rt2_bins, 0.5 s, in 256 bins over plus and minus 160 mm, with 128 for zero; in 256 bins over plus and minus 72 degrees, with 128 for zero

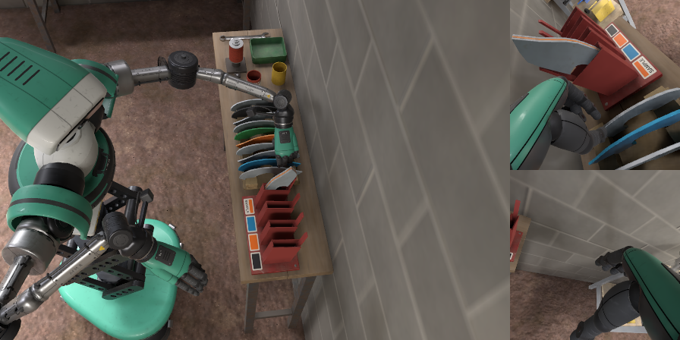R 368 -332 1249, 0 0 -100, 98 -21 0, 96, tips 15 -12 123, 21 106 124, 4 106 125, -13 107 122, -28 104 102. L 608 188 935, 1 1 -100, -19 98 1, 5, tips 15 -33 124, 16 -61 125, 6 -44 75, -10 -40 66, -22 -39 59. Base. Camera 524 -739 2384, 0 52 -85, 100 5 4

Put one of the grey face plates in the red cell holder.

0 128 128 128 128 128 128 0 128 128 128 128 128 128 128 128 128 128 128 128 128 128 128 128 125 111 128 127 128 242 128 128 128 128 128 128 128 128 128 128 128 128 128 128 128 128 128 128
